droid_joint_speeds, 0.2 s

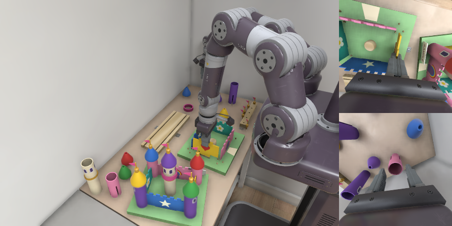R joints 26 63 8 61 0 47 81, 536 -425 118, 1 0 -100, 95 -31 1, 55. L joints -26 24 43 106 -2 8 28, 326 63 98, -1 1 -100, 0 100 1, 3. Torso joints 747. Base. Camera 62 745 784, 44 -68 -59, -85 -52 -3

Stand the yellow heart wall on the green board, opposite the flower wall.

[0.00, 0.00, 0.00, 0.00, 0.00, 0.00, 0.00, 0.41, 0.00, 0.04, 0.00, -0.04, 0.00, 0.00, 0.00, 1.00, 0.000, 0.000, 0.000, 0.00]
